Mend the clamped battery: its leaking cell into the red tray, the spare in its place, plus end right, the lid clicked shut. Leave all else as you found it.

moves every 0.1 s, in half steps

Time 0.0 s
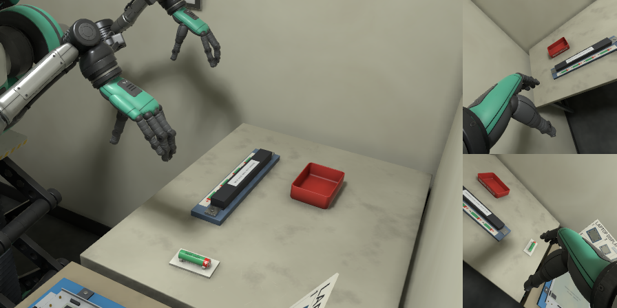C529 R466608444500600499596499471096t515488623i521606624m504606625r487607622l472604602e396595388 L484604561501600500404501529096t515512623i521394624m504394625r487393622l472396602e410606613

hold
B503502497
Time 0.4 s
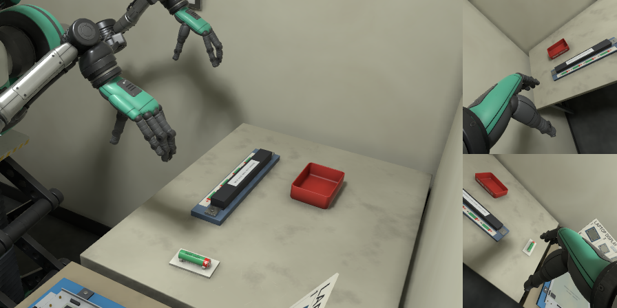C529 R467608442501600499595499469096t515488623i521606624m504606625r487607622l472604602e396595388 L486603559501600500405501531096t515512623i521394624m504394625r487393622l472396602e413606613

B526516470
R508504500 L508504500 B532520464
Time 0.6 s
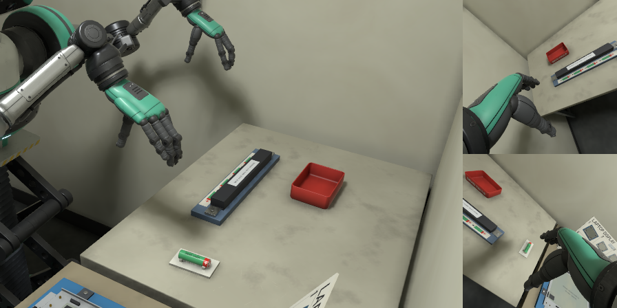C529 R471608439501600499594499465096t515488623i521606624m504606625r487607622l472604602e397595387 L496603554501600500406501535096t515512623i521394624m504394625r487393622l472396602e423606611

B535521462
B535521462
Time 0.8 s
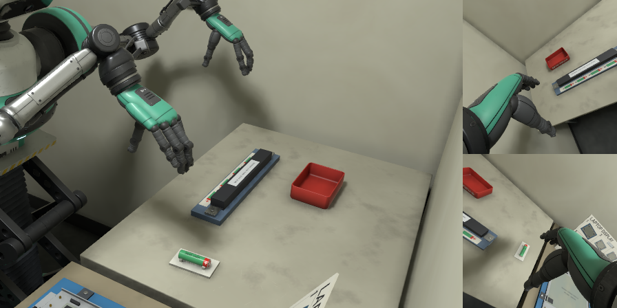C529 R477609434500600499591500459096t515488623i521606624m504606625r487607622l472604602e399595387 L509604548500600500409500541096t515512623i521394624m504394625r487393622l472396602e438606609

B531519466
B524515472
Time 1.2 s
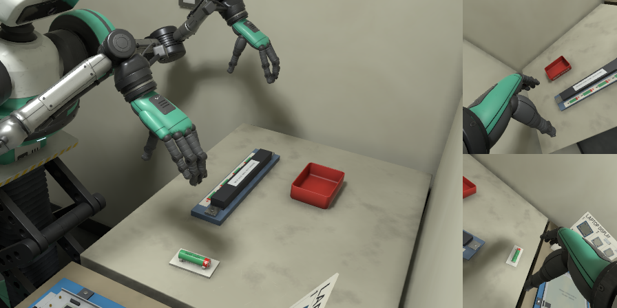C529 R483609428500600499588500453096t515488623i521606624m504606625r487607622l472604602e402595386 L522604539500600500412500547096t515512623i521394624m504394625r487393622l472396602e459606604

hold
hold
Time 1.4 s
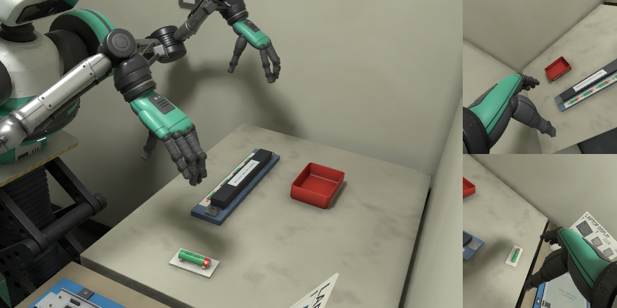C529 R482608427500600499588500453096t515488623i521606624m504606625r487607622l472604602e402595386 L522604538500600500412500547096t515512623i521394624m504394625r487393622l472396602e460606604

hold
hold
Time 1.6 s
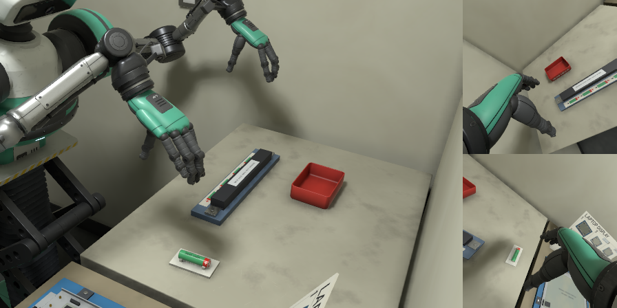C529 R482608427500600499588499453096t515488623i521606624m504606625r487607622l472604602e402595386 L522603538501600500412501547096t515512623i521394624m504394625r487393622l472396602e460606604

hold
hold
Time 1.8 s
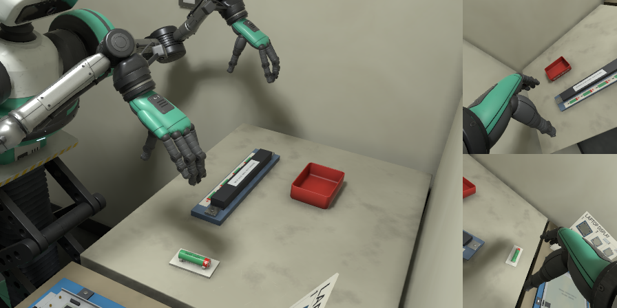C529 R482609427500600499588500453096t515488623i521606624m504606625r487607622l472604602e402595386 L522604538500600500412500547096t515512623i521394624m504394625r487393622l472396602e460606604

Li501500500r500507501l500501500
Li502500500m501500500r500533498l502518507
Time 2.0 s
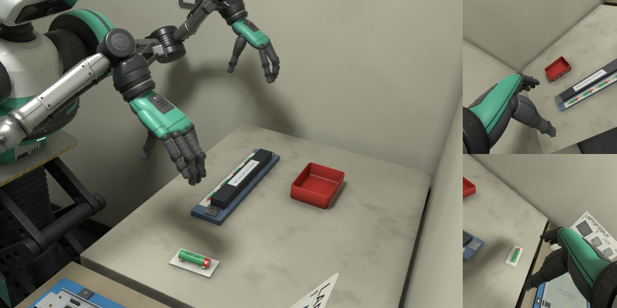C529 R482608427500600499588500453096t515488623i521606624m504606625r487607622l472604602e402595386 L522604538500600500412501547096t515512623i522395624m504394625r487399622l472398603e460606604

Lm502500500r502561474l505549500
Li502500500r502553453l507562474
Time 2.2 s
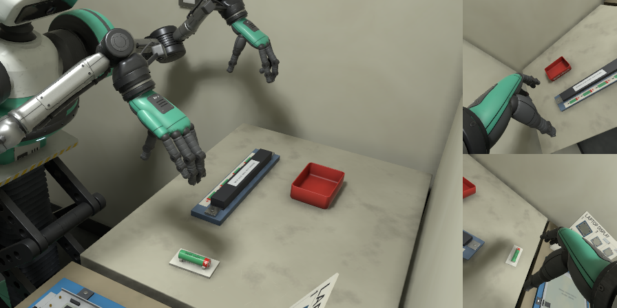C529 R482608427500600499588499453096t515488623i521606624m504606625r487607622l472604602e402595386 L522604538500600500412501547096t515512623i523395624m505394625r487446607l474434607e460606604

Lr504528453l505541454
Ll503514463
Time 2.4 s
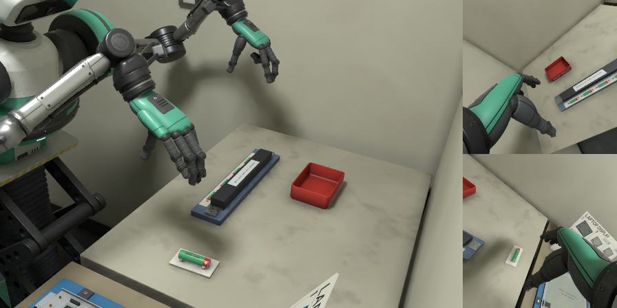C529 R482609427500600499588500453096t515488623i521606624m504606625r487607622l472604602e402595386 L522604538500600500412501547096t515512623i524395624m506394625r490460574l478462571e460606604

Lr500501492l500499483
Lr500499495l501499493
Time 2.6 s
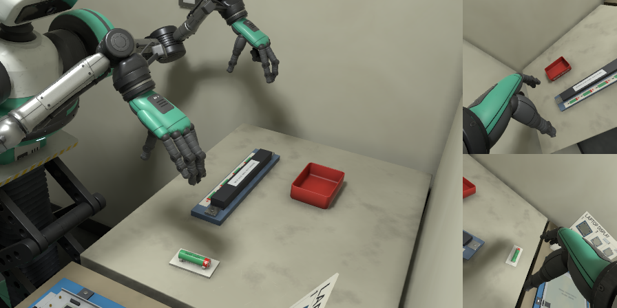C529 R482608427500600499588500453096t515488623i521606624m504606625r487607622l472604602e402595386 L522604538500600500412501547096t515512623i524395624m506394625r490460570l478461563e460606604

Lr500499496
Ri501500500r500494501l500499500 Lr500500498l500500498
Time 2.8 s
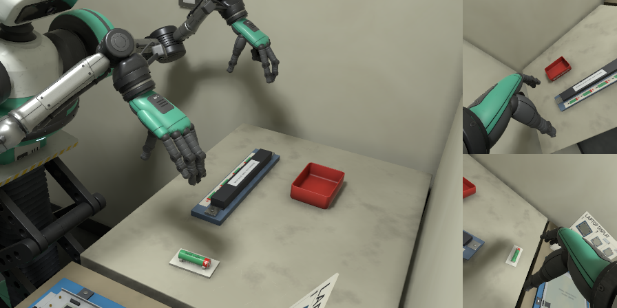C529 R482608427500600499588500453096t515488623i521606624m504606625r487606622l472604602e402595386 L522604538500600500412501547096t515512623i524395624m506394625r490460567l479461560e460606604

Ri502500500m501500500r500467498l502482507 Lr500500499
Rm502500500r502439474l505451500
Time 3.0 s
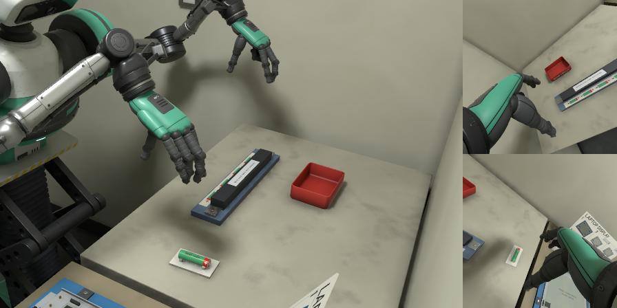C529 R482608427500600499588500453096t515488623i523605624m505606625r487582622l473592607e402595386 L522604538500600500412501547096t515512623i524395624m506394625r490460566l478461560e460606604

Rm502500500r502447453l507439474
Ri501500500r504472453l505458452
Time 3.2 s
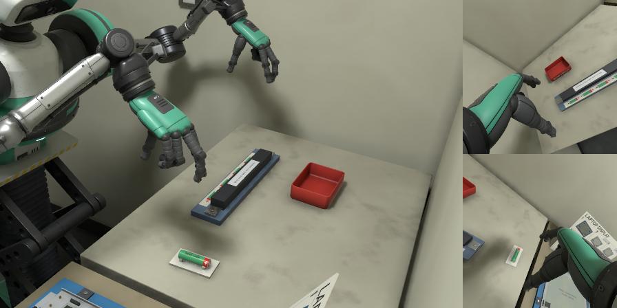C529 R482608427500600499588500453096t515488623i523606624m506606625r490542585l478543589e402595386 L522604538500600500412501547096t515512623i524395624m506394625r490460566l478461560e460606604

Rl503486463
Rr500499492l500500482
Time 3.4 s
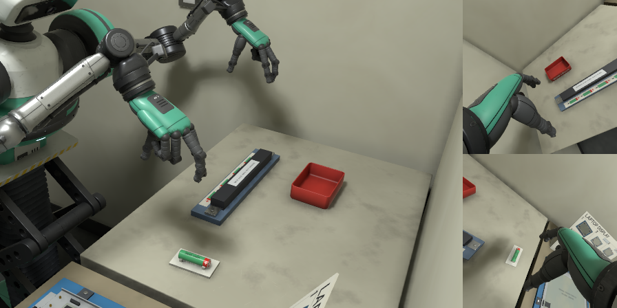C529 R482608427500600499588500453096t515488623i524605624m506606625r490539570l478538564e402595386 L522604538500600500412501547096t515512623i524395624m506394625r490460566l478461560e460606604

Rr500500498l500501496
R502500506t500505501i500492501m500495500r500501496l501501497 L504502500t500495501i500508501m500505500
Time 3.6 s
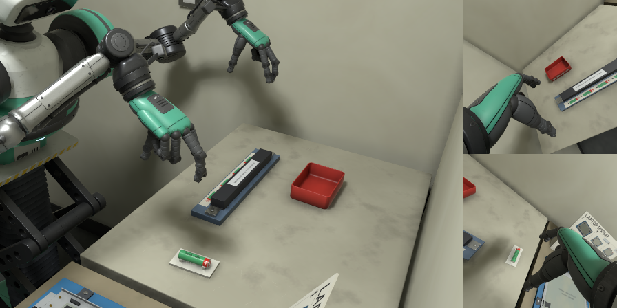C529 R482608427500600499588500453096t515488623i524605624m506606625r490540570l478539561e402595386 L522604538500600500412501547096t515512623i524395625m506394625r490460566l478461560e460606604

R508506514t500510501i500486501m500489500 L517506499t500490501i500514501m500511500
R517514530t500511501i500486500m500488500 L536514498500498500500t500489501i500513500m500512500
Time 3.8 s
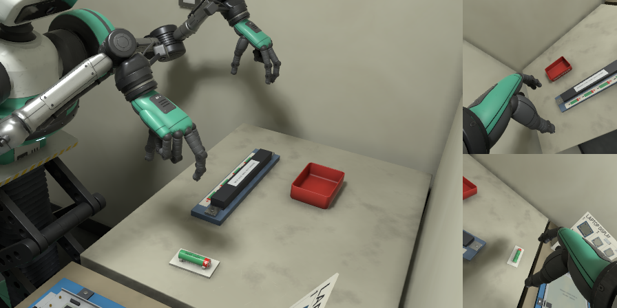C529 R483609429500600499588500453085t515495624i524594626m506598625r490540567l479539560e403595387 L525605538500600500412500547086t515505624i524406626m506402625r490460566l478461560e460605604

R527524549t500513500i500489500m500488500 L557524496500496500500t500487500i500511500m500512500e503466503
R538532569t500512500i500489500m500488500 L562528498500496500500t500488500i500512500m500512500e517486489
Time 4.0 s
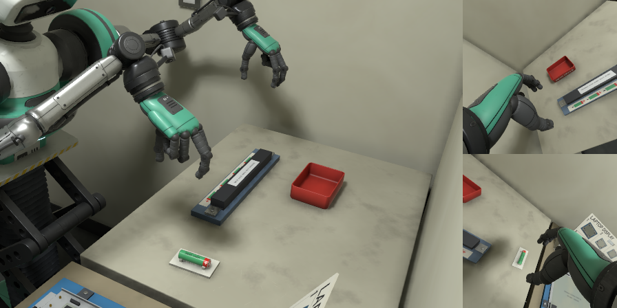C529 R486612435500600499588500453071t515503624i524587625m506591625r490540566l479539560e407596389 L531607537500600500411500546071t515497624i524413625m506409625r490460566l478461560e460601604

R545538581t500512500i500495500m500488500 L550522501t500488500i500513500m500512500e519512483
R546542585t500506500i500495500m500495500 L532514498t500487500i500512500m500512500e517516484
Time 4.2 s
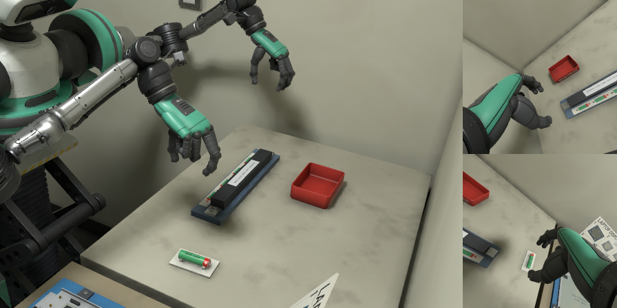C529 R490615442500600499588500453060t515509624i524583625m506585625r490540566l479539560e413597394 L535609537500600500411500546059t515491624i524420625m506415625r490460566l478461560e463602602

R547542586502500499500t500504500m500496500 L514506498t500489500i500505500m500512500e508506492
R547542586t500507500i500495500m500496500r500500499l500500499 L502500499500498500500t500490500i500505500m500505500e500502500
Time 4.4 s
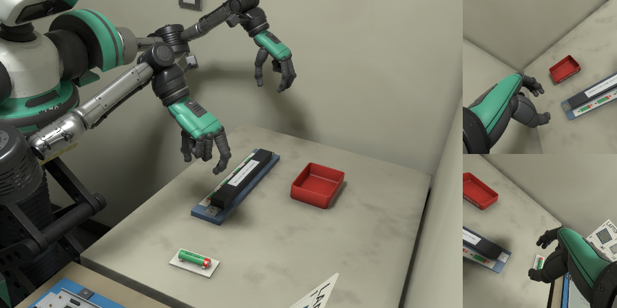C529 R497621453500600500588500453054t515512624i524581625m506582625r490540566l479539560e420598401 L537610537500600500411500546042t515482624i524425625m506425625r490460566l478461560e464603601

R545540587t500501500i500499500m500498500l500499500e549490564 Lt500498500m500505500
R545542587t500506500i500497500m500496500l500500499e545486566 Lt500497500
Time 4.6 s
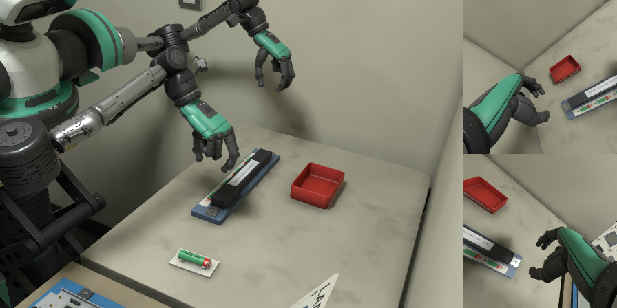C529 R502626462500600500588500453050t515515624i524579625m506580625r490540566l479539559e425597408 L536610537500600500411500545038t515480624i524428625m506427625r490460566l478461560e464603601

R546540585t500498500i500501500m500501500l500500501 Lt500494499i499504499m500505499r500500499l501500499
R546542585502498499500m500501500 Lt500499500i500501500m500501500r500500499l501500500
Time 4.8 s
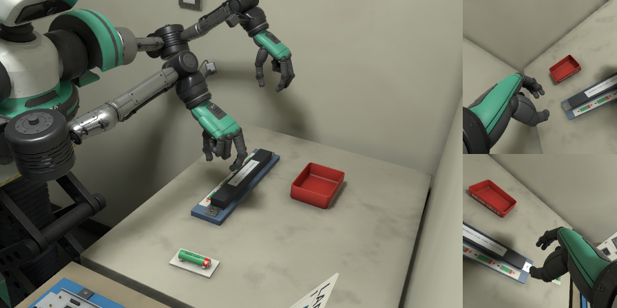C529 R507630471500600500588500453049t515515624i524579625m506579625r490540566l479539559e430596415 L536610537500600500411500545032t515476624i523430625m506429625r490460566l479461559e464603601

R547542586t500497500i500502500r500500501e535488583 Lt500495499i500503499m500503499
R547542586500500500500e528472588 Lt500501500i500499500m501499500r500500501
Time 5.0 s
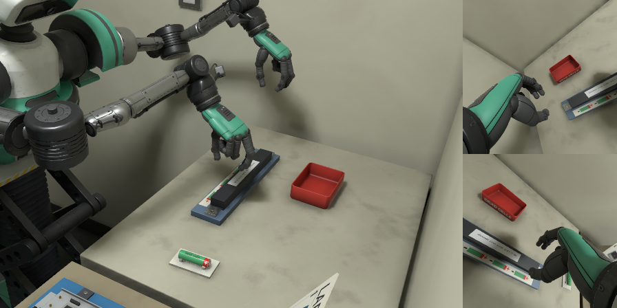C529 R512635480499600500588501453051t515514624i524580625m506580625r490540566l479539560e433596424 L536610537500600500411500545030t515475624i524431625m506430625r490460565l479461559e464603601

R547538586e523480597
R545542581502500499500 Li500498501
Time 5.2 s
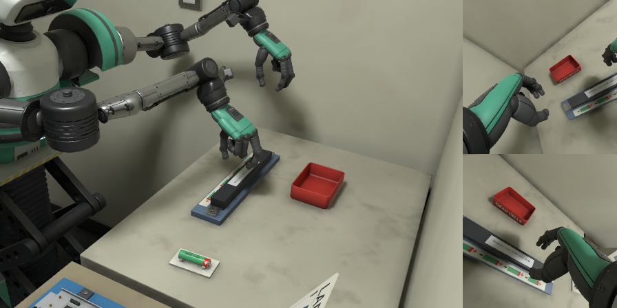C529 R517639489499600500588501453052t515513624i524580625m506580625r490540566l479539560e436593435 L536610537500600500411500545033t515477624i523430625m507429625r490460566l479461560e464603601

R538548569
R527546549
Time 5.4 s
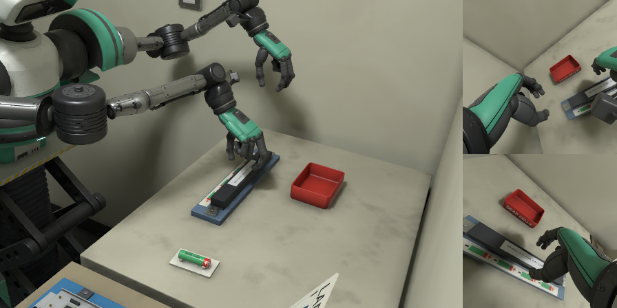C529 R521644496499600500588501453052t515513624i524580625m506580625r490540566l479539560e437595445 L536610537500600500411500545034t515477624i524429626m507429625r490460566l479461560e464603601

R515538524
R505526507
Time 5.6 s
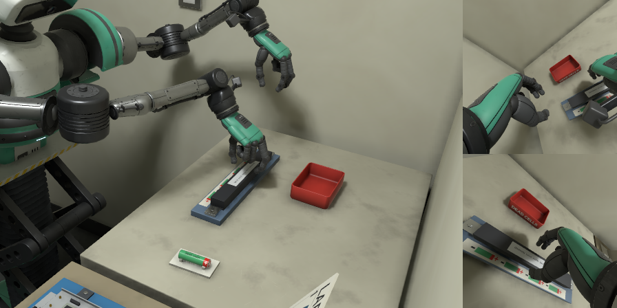C529 R522648498499600500588501453052t515513624i524580625m506580625r490540566l479539560e438597450 L536610537500600500411500545034t515477624i524429626m507429625r490460566l479461560e464603601

hold
hold
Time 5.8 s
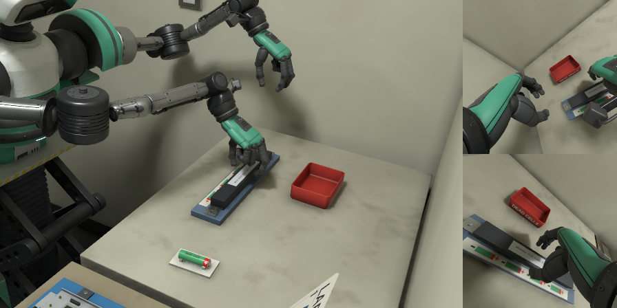C529 R522649498499600500588501453052t515513624i524580625m506580625r490540566l479539560e437598450 L536610537500600500411500545034t515477624i524429626m507429625r490460566l479461560e464603601

hold
hold
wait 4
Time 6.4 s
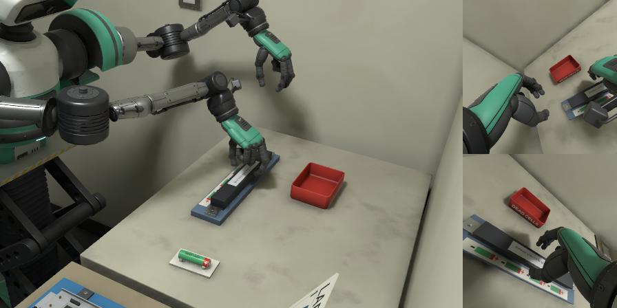C529 R522649498500600500588500453052t515513624i524580625m506580625r490540566l479539560e437598450 L536610537500600500411500545034t515477624i524429626m507429625r490460566l479461560e464603601

R499510498t500506500i500495500m500495500
R497522499498500501500
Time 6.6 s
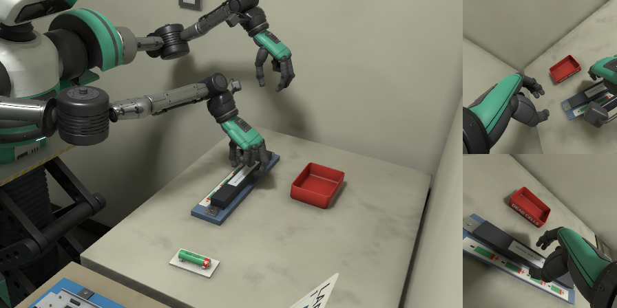C529 R522650498500600500588501453046t515516624i524577625m506578625r490540566l479539560e437598450 L536610537500600500411500545034t515477624i524429626m507429625r490460566l479461560e464603601

R497526499i500495500m500495500
R499524498497500499500t500504500i500495500m500495500
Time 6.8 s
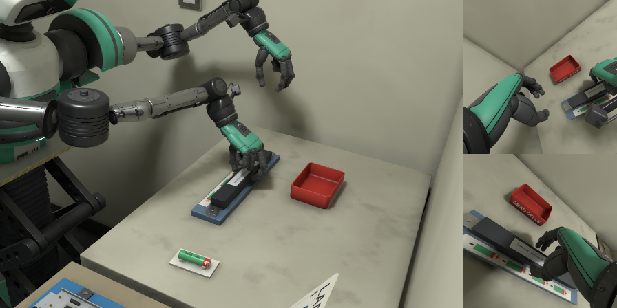C529 R522653498499600500588500453041t515519624i524575625m506575625r490540566l479539560e437599450 L536610537500600500411500545034t515477624i524429626m507429625r490460566l479461560e464603601

R499516498t500504500i500495500m500495500
Rt499500500i500495500m500495500
